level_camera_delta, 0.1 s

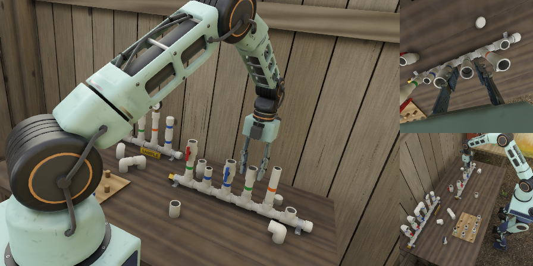R 224 411 742, 1 100 -1, 84 -1 -54, 48. Base. Camera 564, 5 37 93, 99 -12 0

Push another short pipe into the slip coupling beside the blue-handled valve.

R500495499
